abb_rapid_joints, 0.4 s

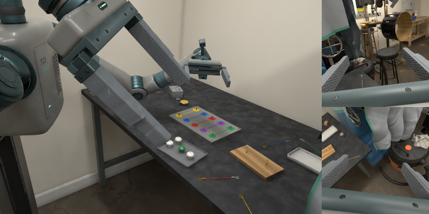R joints 31 110 10 138 -81 77 74, 426 -430 464, 68 -7 -73, -34 -92 -22, 128. L joints 46 22 -17 86 -65 85 -53, 632 70 310, -13 -99 -7, -99 13 3, 128. Torso joints 680. Base. Camera 376 -761 617, 10 90 -43, 99 -10 3
T_ROB_R: MoveAbsJ [31.2,109.7,9.9,138.2,-81.2,77.4,74.4], vmax, fine, tool0;
T_ROB_R: g_MoveTo 128.0;
T_ROB_L: MoveAbsJ [46.1,22.4,-16.7,86.4,-64.7,84.6,-52.7], vmax, fine, tool0;
T_ROB_L: g_MoveTo 128.0;
Set_torso [679.9];
Set_base [0.0,0.0,0.0];

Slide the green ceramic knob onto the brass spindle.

T_ROB_R: MoveAbsJ [33.4,103.5,3.7,137.9,-86.0,78.3,73.6], vmax, fine, tool0;
Set_base [0.0,-0.1,0.0];
